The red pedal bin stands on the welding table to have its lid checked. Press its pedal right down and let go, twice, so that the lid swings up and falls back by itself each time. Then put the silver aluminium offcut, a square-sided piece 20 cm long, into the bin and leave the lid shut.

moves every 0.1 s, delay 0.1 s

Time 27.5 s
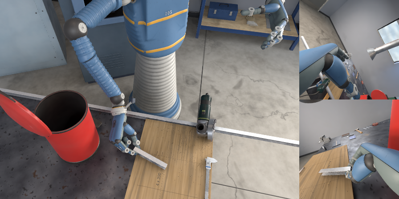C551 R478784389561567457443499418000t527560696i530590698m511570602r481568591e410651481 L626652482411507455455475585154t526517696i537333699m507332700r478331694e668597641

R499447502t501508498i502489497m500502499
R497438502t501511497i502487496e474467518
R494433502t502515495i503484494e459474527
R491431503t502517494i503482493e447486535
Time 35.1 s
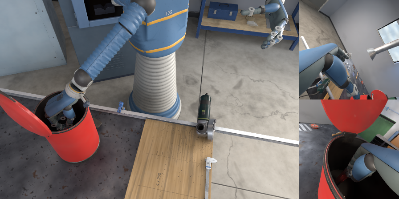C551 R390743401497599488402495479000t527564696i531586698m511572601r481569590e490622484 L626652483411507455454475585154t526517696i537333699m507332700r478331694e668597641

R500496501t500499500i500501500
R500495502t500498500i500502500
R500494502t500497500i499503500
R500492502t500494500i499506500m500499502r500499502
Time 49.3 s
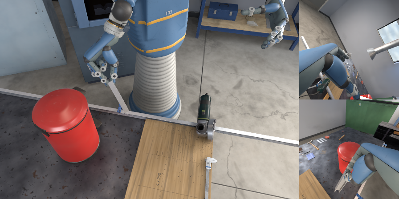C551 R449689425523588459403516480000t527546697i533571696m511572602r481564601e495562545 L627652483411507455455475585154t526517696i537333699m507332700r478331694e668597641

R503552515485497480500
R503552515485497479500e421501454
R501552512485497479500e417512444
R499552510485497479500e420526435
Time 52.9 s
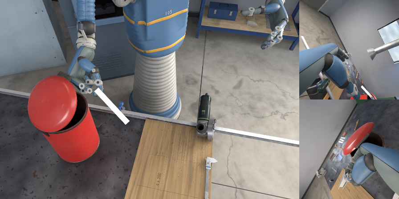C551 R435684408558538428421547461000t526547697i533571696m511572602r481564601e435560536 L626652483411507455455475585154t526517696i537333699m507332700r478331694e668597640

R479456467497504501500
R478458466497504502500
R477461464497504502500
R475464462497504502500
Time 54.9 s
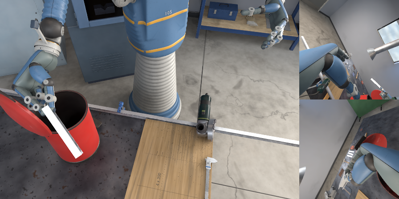C551 R406654362546534418414540468000t526547697i533571696m511572602r481564601e424570524 L627652483411507455454475585154t526517696i537333699m507332700r478331694e668597641

R501498502
hold
hold
hold
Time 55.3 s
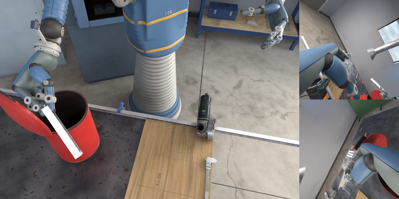C551 R406655362546534418414540468000t526547697i533571696m511572602r481564601e425570524 L626652482411507455455475585154t526517696i537333699m507332700r478331694e668597641

hold
hold
hold
R506494513502499503500
R510490526504499506500
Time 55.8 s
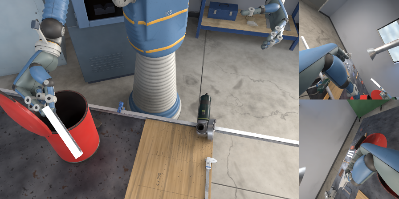C551 R407655362546534418414540468000t526547697i533571696m511572602r481564601e425569524 L626652482411507455455475585154t526517696i537333699m507332700r478331694e668597641

R508486542508498511500
R501485552511497515500
R489488555514497518500
R479491554516496519500e506485529
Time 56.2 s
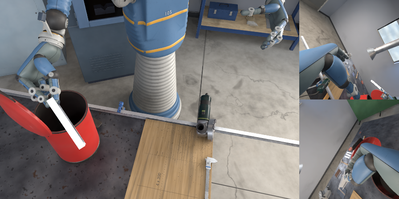C551 R408652375543547422410532470000t526547697i533571696m511572602r481564601e434561535 L627652483411507455455475585154t526517696i537333699m507332700r478331694e668597641

R472495552516496520500
R470496552516496520500e511489523
R469496552516496520500e521489519
R472495552516496520500e527490515
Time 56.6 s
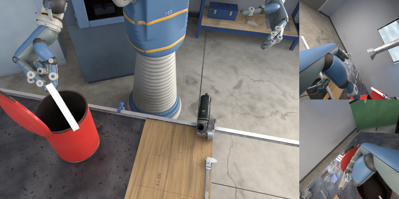C551 R399652392533568434406516470000t526547697i533571696m511572602r481564601e437556544 L626652483411507455455475585154t526517696i537333699m507332700r478331694e668597640

R474499551517496520500e530493508
R476507546517497519500e532497499
R482526533517498517500e533505479
R488543517516500513500e534513460
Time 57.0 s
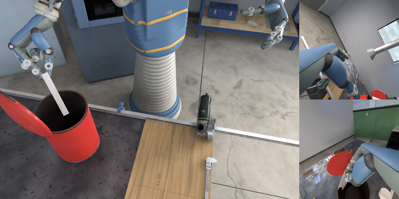C551 R390654408519584449405501468000t526547697i533571696m511572602r481564601e446554548 L627652483411507455455475585154t526517696i537333699m507332700r478331694e668597640

R496557502514502509500e533521445
R500563493512503506500e532527439
R504564489510503504500e529531438 L500499501
R505562488509504504500e527535439
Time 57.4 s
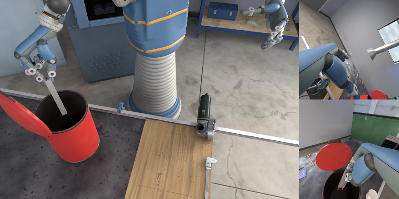C551 R388673409510592462405497469000t526547697i533571696m511572602r481564601e455561531 L626652482411507455454475585154t526517696i537333699m507332700r478331694e668597640

R506561488509504504500e525538440
R506562488509504503500
R506563487508503503500
R506563487508503503500
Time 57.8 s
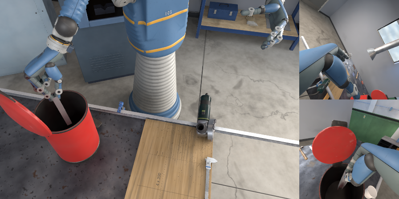C551 R389693405505596472404497472000t526547697i533571696m511572602r481564601e461572514 L627652483411507455454475585154t526517696i537333699m507332700r478331694e668597641

R506562487508503503500
R505560488507503503500
R504556491506502502500
R503551494504501502500
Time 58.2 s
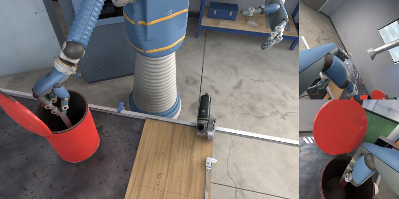C551 R390715400501598481403497476000t526547697i533571696m511572602r481564601e465586499 L626652482411507455454475585154t526517696i537333699m507332700r478331694e668597641

R502545498
R502541500e509536475 L500498503
R501537501e507533478
R501535501e506532480
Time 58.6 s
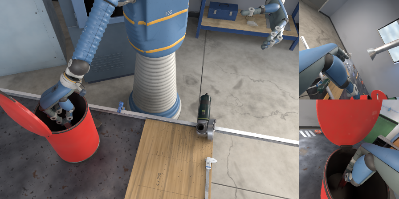C551 R391730399500599484403496476000t526547697i533571696m511572602r481564601e468597491 L626652483411507455454475585154t526517696i537333699m507332700r478331694e668597641

R501534501
R501531502
R500522502
hold
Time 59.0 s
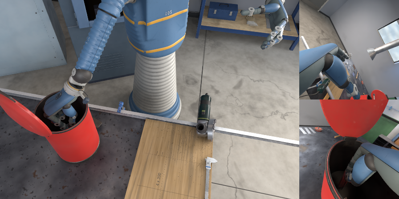C551 R391742399500599484403496476000t526547697i533571696m511572602r481564601e470605487 L626652482411507455454475585154t526517696i537333699m507332700r478331694e668597641

hold
hold
hold
R500500502
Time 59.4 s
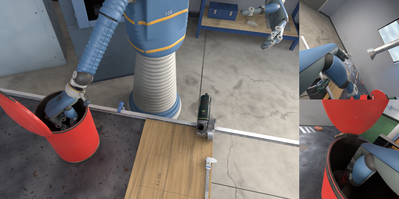C551 R391743399500599484403496476000t526547697i533571696m511572602r481564601e470605486 L626652483411507455455475585154t526517696i537333699m507332700r478331694e668597641

R500501502t501503499i500498499r500499499
R500502502t500499500i500501500r500500499
R500504502t500498500r500500501
R500505503t500498500i500504501r500501501
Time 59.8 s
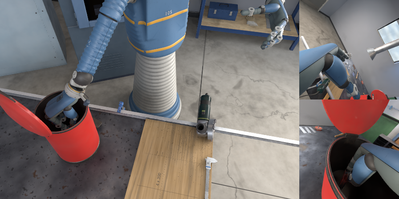C551 R391743399500599484403496476000t526545697i533570696m511572602r481563600e470605486 L626652482411507455455475585154t526517696i537333699m507332700r478331694e668597641

R500506503501500500500t500497500i499507502
R501505502501500499500t500494501i498513502m500499504r500500501
R501504502501500498500t501484501i494543502m500498510r501500503
R502503503501500498500t501472501i494546502m500497512r501500504
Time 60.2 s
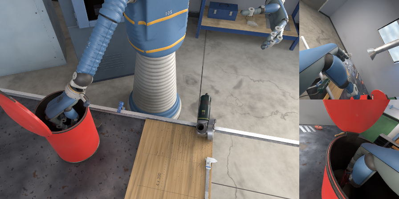C551 R391746399501599485403497476007t526541697i533575697m511571604r481564601e468606486 L626652482411507455454475585154t526517696i537333699m507332700r478331694e668597641

R502503503502500497500t501464499i495543502m500497508r501501504
R502503503502500497500t501463497i498528501m500499506r500501503
R502502503502500496500t500478498m500502506
R502502503501500496500t500501500
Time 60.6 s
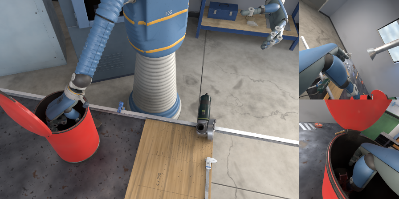C551 R392747399504599487403501476072t527499696i527627700m511568615r482565606e464605486 L626652482411507455454475585154t526517696i537333699m507332700r478331694e668597641

R502502503501500496500t499514502
R502503503502500496500t500516502
R502502502502500496500t500511501
R501502502502500496500t500509500
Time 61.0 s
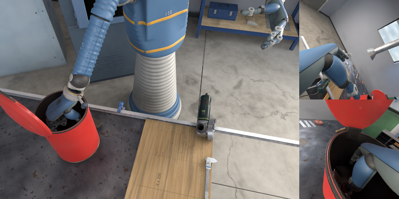C551 R393749400509599489403506476064t527510698i527631699m511570619r482565606e458604486 L626652483411507455455475585154t526517696i537333699m507332700r478331694e668597641

R501502503502499496500
R502503503501499496500
R502503503501500496500
R502502502501500496500
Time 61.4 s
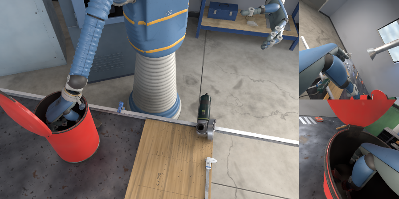C551 R393751400513599491403510476058t527517698i527631699m511570619r482565606e452604486 L626652482411507455455475585154t526517696i537333699m507332700r478331694e668597641

R502502502502500496500
R502502502502500496500
R502503503502500496500
R501503503501500496500
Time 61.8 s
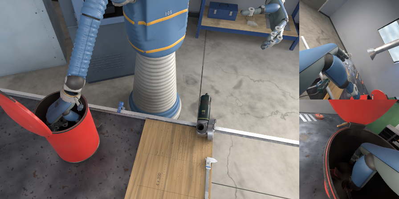C551 R394752400517598493404515477058t527517698i527631699m511570619r482565606e446604487 L626652482411507455455475585154t526517696i537333699m507332700r478331694e668597641

R501502503501500497500
hold
hold
hold
